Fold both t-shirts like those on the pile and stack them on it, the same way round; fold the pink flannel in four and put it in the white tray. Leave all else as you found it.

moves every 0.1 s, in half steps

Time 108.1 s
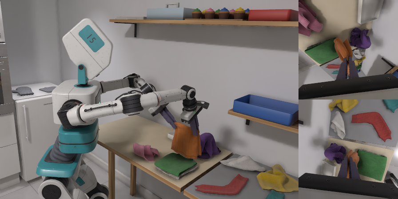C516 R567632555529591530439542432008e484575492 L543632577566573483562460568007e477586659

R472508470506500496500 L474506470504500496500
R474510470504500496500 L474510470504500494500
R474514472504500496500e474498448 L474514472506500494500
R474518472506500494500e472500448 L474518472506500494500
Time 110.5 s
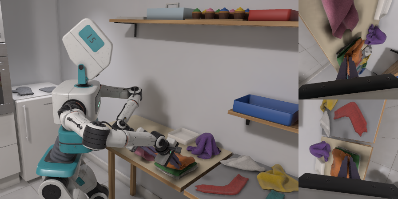C516 R542665528546574548451567444008e456592450 L518665550580560498550435556007e481599620

R498518496502500496500 L498518498502500498500
hold
R500502500 L500502500
hold
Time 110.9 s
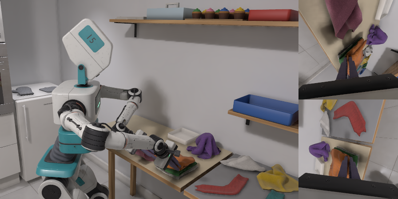C516 R542667528548573549452568445008e455593449 L518667549581559499550434556007e481601619

hold
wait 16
R500500500500500500510 L500500498500500500503
R500500500500500500514 L498500498500500500514
R498498498 L496498498
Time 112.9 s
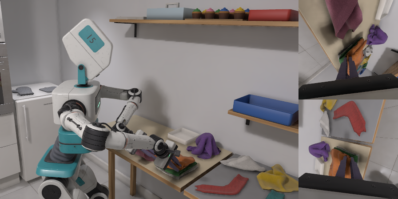C516 R542667528548573549452568445016e456593450 L518667549580559498550434556007e481601619

R496496496500500500517 L496496496502500500525
R496496496 L496496496
R496498496 L494500496500502500508
R495494492 L490500495496502502500
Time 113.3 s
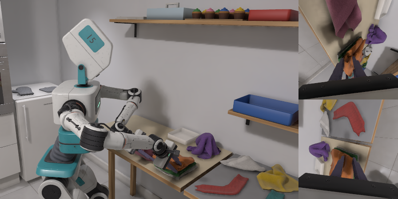C516 R541667527548573549452568445033e454593449 L517666548581559499550433555034e481601618

R489490489500500500503 L486496493494502506500
R483488485 L480492493494502506500
R481486481 L476488494494500504504
R479484479 L474486496492500503500
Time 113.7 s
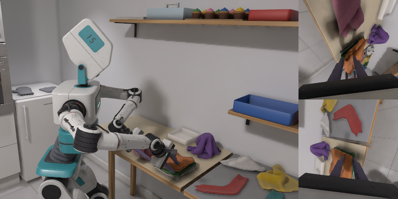C516 R538664523548573549452568445036e449593446 L513665547579561495552438558038e481601619

R479482481500500500504 L472486498494502504500
R485480485 L476484502494502504500e503488512
R491480489 L479482507494500506500
R496476496496496504500 L483480511493498510500
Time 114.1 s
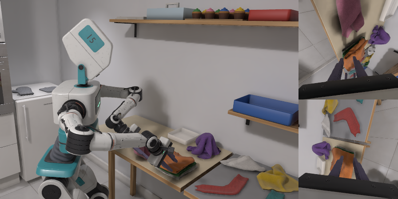C516 R534659519547574548451568445040e444593443 L507661548576564491555444561038e481599622

R498472504490492505500 L487476515493496514500
R497468508486492505500 L488470521495496516500
R499464510486494505500 L490464525495496518500
R501462514486494505500 L492458532495496518500
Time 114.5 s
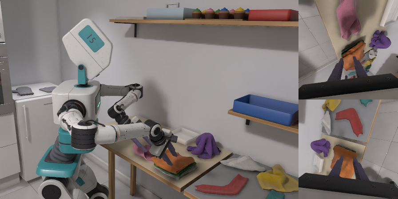C516 R534653521542579544452561436040e447590445 L505654552569572490559452565038e482596629

R503462516488494505500 L494460532495496516500
R501476510492496503500 L497474520
R500492502 L500492506500498502500
hold
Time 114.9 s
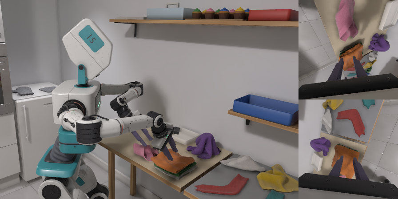C516 R534648523539583540453555431040e451586448 L504649556564576489561458567038e482594635

hold
L500500500
hold
B500500506
B500500517
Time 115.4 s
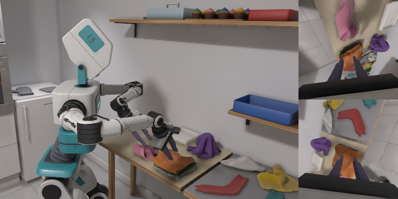C516 R535648525539583541454556431040e451586448 L504649557564576490560458568038e482594636

R500500502 B500500529
R502500504 B500500540
L500500502 B500500550
B500500559
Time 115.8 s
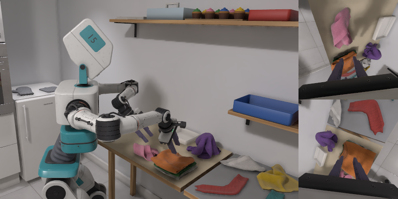C516 R540648541534583545462556426040e466586455 L505649569565576497552458574038e474594645

R500500502 B500500566
R500500502500498500500 L500500502 B500500571
B500500574
R500500500500500500500 B500500576
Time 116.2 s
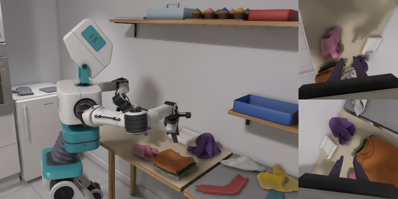C516 R543648577521583552481555419040e490586473 L503649596563576513533458585038e457594661

B500500575
B500500573
B500500569
B500500562
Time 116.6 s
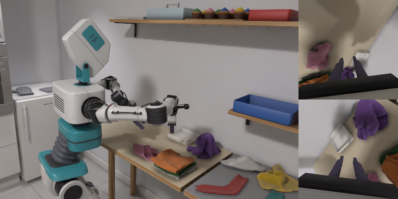C516 R540648605511583555497555417040e510586497 L496649617560576525516458589038e436594672

B500500554
L501500498 B500500545
B500500535
R500498497 B500500524
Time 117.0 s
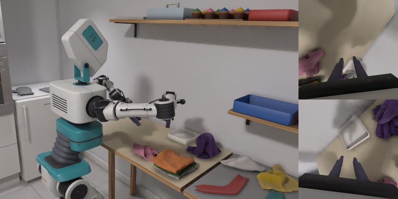C516 R533648627503583556510555417040e520586514 L489649631555576534502458591038e421594676

B500500512
R503500497 L501500499
hold
hold
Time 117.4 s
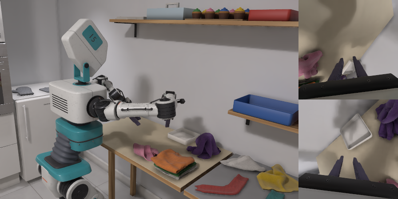C516 R533648628502583556511555418040e521586516 L488649632555576535501458591038e419594677

hold
R501500496 L497498503500500500503
R509500480497504500500 L480490520494500503500
R518500463494508500503 L461482538489500505500
R522502456492510500500 L453480546486498505500
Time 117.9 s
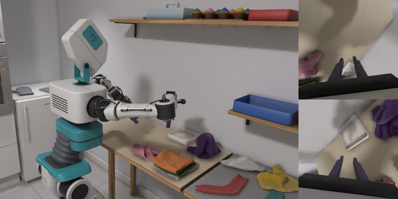C516 R535648624504584554509554416040e520587513 L484647636553579531502462593038e414594682

R523502455492512500500 L454482545486498505504
R523504455492512500500 L454482545486498505500
R522504456492510500500 L454482545487498507500
R523504458492510500500 L454484545487498507500
